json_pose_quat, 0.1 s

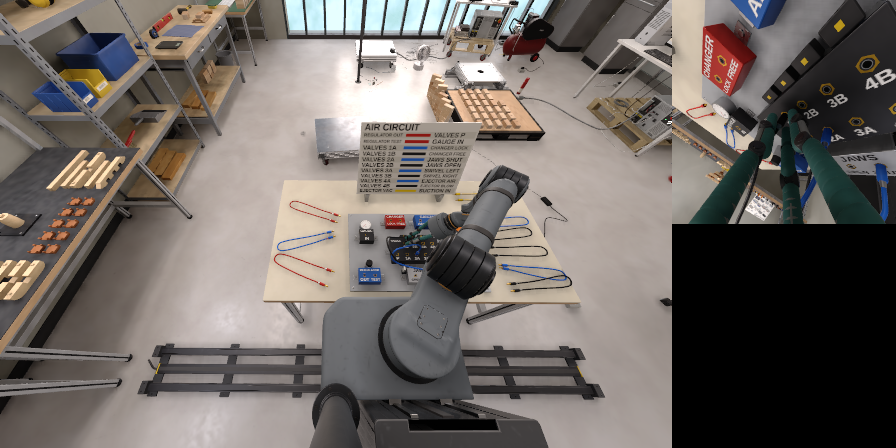R 503 -171 61, 6 54 -84, -7 -84 -54, 21. Base. Head 0 57. Camera 10 169 970, 54 0 -84, 0 -100 0
{"arm": {"position": [0.503, -0.171, 0.061], "rotation": [0.283, -0.958, 0.042, -0.018], "gripper": 0.021}, "base": [0.000, 0.000, 0.000], "head": [-0.002, 0.998]}

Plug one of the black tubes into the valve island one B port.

{"arm": {"rotation": [0.282, -0.958, 0.043, -0.018], "gripper": 0.030}}
